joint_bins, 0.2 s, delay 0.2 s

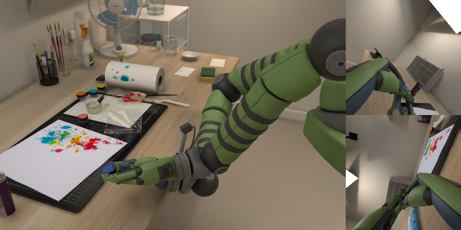R joints 73 101 53 110 -57 -75 34, 676 -301 112, 88 33 33, 38 -92 -9, 8, tips 19 30 149, 11 69 146, 7 37 68. L joints -48 86 -6 81 44 -69 46, 676 -311 125, 69 -67 -27, -72 -66 -22, 17, tips 21 -19 148, 14 -66 144, 6 -36 66. Torso joints 474. Camera 821 330 646, -37 -78 -50, -90 43 1

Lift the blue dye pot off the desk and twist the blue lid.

128 128 128 128 128 128 128 0 128 128 128 128 128 128 128 128 128 128 128 128 128 128 128 128 3 127 128 127 128 128 128 128 128 128 128
